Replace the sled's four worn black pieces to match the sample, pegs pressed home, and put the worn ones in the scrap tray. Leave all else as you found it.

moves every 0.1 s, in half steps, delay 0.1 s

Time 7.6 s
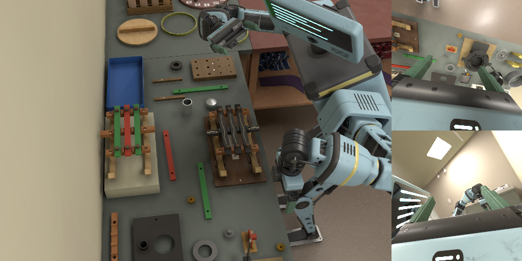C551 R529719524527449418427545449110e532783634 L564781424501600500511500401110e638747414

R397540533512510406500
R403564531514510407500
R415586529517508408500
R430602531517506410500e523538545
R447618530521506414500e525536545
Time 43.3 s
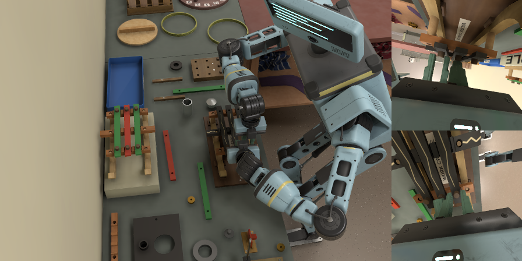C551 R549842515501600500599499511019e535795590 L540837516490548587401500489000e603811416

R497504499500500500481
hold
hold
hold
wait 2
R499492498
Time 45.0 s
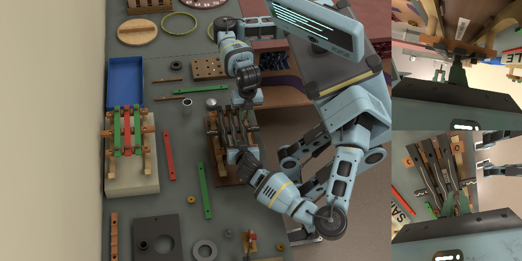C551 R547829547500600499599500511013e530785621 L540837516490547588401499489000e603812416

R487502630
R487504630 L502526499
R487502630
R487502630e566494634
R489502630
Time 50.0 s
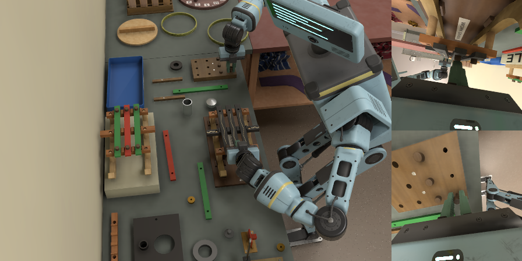C551 R540860638500600500599500511013e588788694 L540837516490547588401499489000e603812416

hold
R498502501500500500510
R498502501500500500506
hold
hold
hold
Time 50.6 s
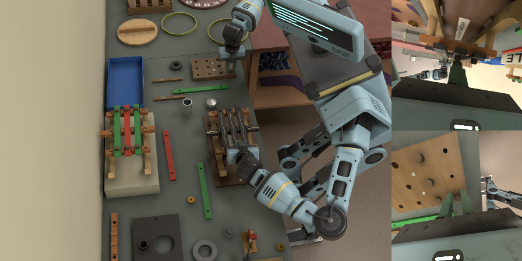C551 R540860638500600500599500511019e588788694 L540837516490547588401499489000e603812416

hold
hold
R497482499
R497460499
R499428498
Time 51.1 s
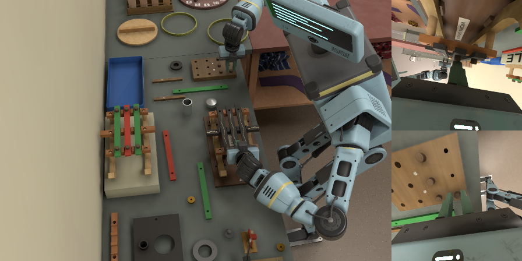C551 R540856638500600500599500511019e589787695 L540837516490547588401499489000e603812416

R499404490
R495406458e468490491
R492428423e426498473
R487460395
R486488378
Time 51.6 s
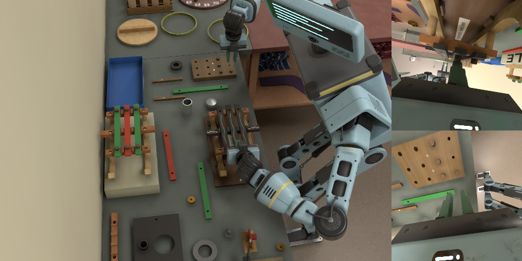C551 R539835623500600500599500511019e576785689 L540837516490547588401499489000e603812416

R487500374
R489502373
R489502373e398514398
R488502371e408508391
R488500371e420510383
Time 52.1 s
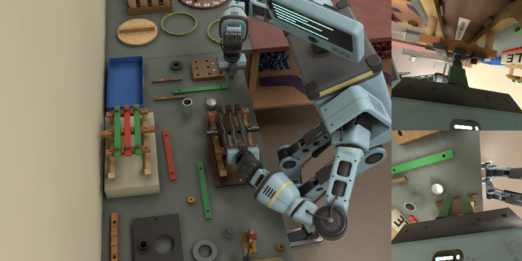C551 R536835588501600500599499511019e546790663 L540837516490547588401499489000e603812416

R489502373e434508385
R489502373e447502381
R489500373e458504377
R489500373e470500380
R489502373e480496378
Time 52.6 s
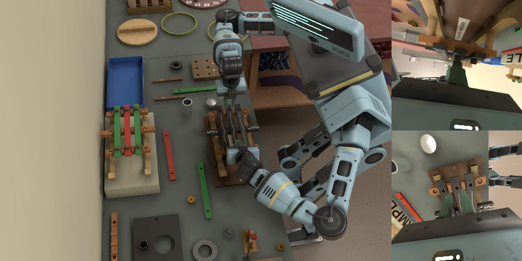C551 R533835553501600501599499511019e532791629 L540837516490547588401499489000e603812416

R487500374498498501500e490494384
R487502376e500494382
R489500380e509492386
R489500388e516490394
R490500415498500501500
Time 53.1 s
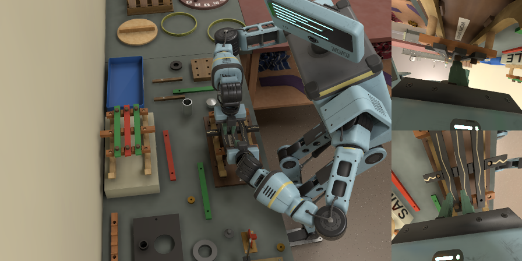C551 R531835520501600501599499511019e532789596 L540837516490547588401499489000e603812416

R491502446
R492502475
hold
hold
hold
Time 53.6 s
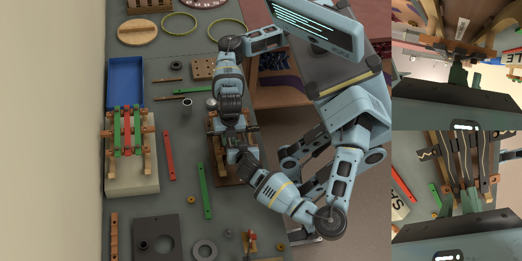C551 R530835513501600500599499511019e534788589 L540837516490547588401499489000e603812416

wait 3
R498502501
hold
hold
R496510501
R496520501
R496526501
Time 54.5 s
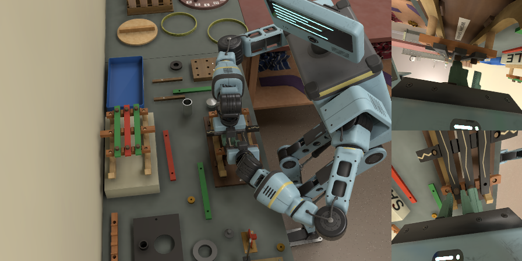C551 R530837513501600500599499511019e534789589 L540837516490547588401499489000e603812416

R497528499
R497524499
R497520499
R497512499
R497504499500500500481
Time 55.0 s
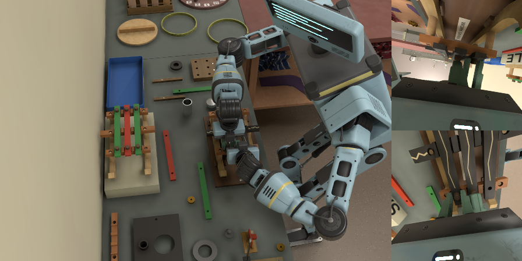C551 R529843514501600500599499511019e535792590 L540837516490547588401499489000e603812416

hold
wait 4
R497494499
R497484499
R497470499
R498458501
